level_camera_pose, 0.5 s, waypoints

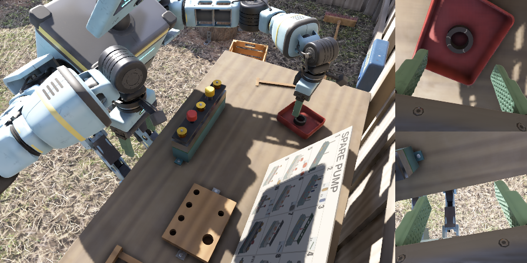R -143 556 440, 0 100 0, -47 0 -88, 80. L 341 700 692, 1 100 -1, -60 0 -80, 80. Base. Camera 784, -1 77 64, 100 1 0
R464639360500600500453500412080 L585675423501600499440500420080 B500500500

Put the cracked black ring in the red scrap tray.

L574655426501600499440500420080
